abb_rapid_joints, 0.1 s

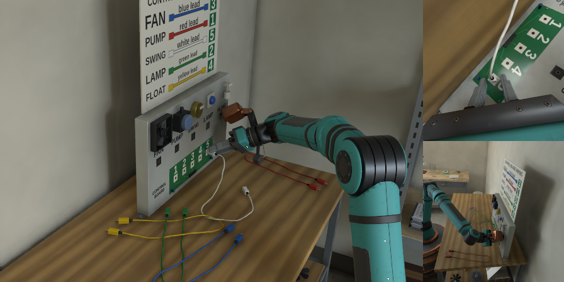R joints 35 24 87 69 67 -59, 885 -343 63, 70 56 -44, -22 76 62, 31. Base. Camera -67 721 778, 61 -67 -43, -72 -69 4
MoveAbsJ [35.0,23.9,86.5,69.4,66.8,-59.2], vmax, fine, tool0;
g_MoveTo 30.8;
Set_base [0.0,0.0,0.0];

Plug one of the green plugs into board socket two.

MoveAbsJ [36.1,22.4,88.2,69.1,67.4,-59.8], vmax, fine, tool0;
g_MoveTo 35.8;
Set_base [0.1,0.0,0.0];
